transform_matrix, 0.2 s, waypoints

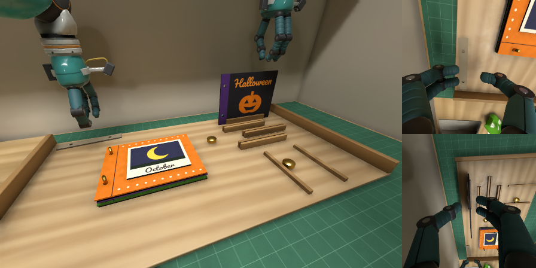R 622 -372 207, -1 0 -100, -100 -2 1, 26, tips 0 -22 145, 12 21 146, -12 21 146. L 623 112 71, -1 0 -100, -100 -8 1, 34, tips 0 28 131, 12 -24 130, -12 -24 130. Base. Head -19 30. Camera 193 -29 246, 82 -28 -50, -32 -95 0
right matrix: 0.020 -1.000 -0.012 0.622 -1.000 -0.020 0.002 -0.372 -0.002 0.012 -1.000 0.207; gripper: 0.026; thumb: 0.000 -0.022 0.145; index: 0.012 0.021 0.146; middle: -0.012 0.021 0.146
left matrix: 0.077 -0.997 -0.012 0.623 -0.997 -0.077 -0.004 0.112 0.003 0.012 -1.000 0.071; gripper: 0.034; thumb: 0.000 0.028 0.131; index: 0.012 -0.024 0.130; middle: -0.012 -0.024 0.130
base: 0.000 0.000 0.000
head: -0.324 0.525

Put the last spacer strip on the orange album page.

right index: 0.012 0.021 0.147; middle: -0.012 0.020 0.147
left matrix: 0.077 -0.997 -0.008 0.633 -0.997 -0.077 -0.001 0.120 0.001 0.008 -1.000 0.070; thumb: 0.000 0.026 0.130; index: 0.012 -0.025 0.131; middle: -0.012 -0.024 0.131
